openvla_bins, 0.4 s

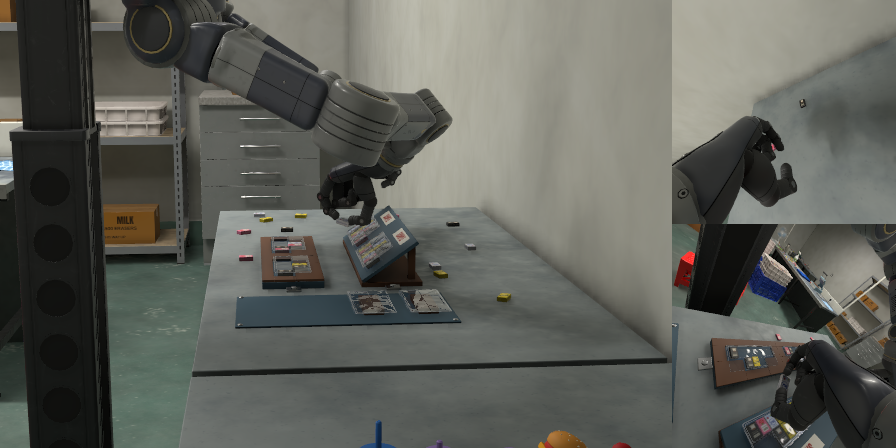R 13 0 1647, -13 94 30, -78 -28 56, 11, tips 18 29 107, 18 64 108, 7 45 65, -10 42 57, -21 41 53. L 84 -72 2084, 0 98 18, -89 8 -44, 10, tips 17 -29 106, 18 -66 108, 6 -43 74, -10 -40 66, -22 -39 59. Base. Camera 407, 0 -98 -19

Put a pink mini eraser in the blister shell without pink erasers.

79 154 150 148 23 99 0 128 128 128 128 128 128 128 128 128 128 128 128 128 128 128 150 139 199 129 113 125 28 128 128 128 128 128 128 128 128 128 128 128 128 128 128 128 128 128 128
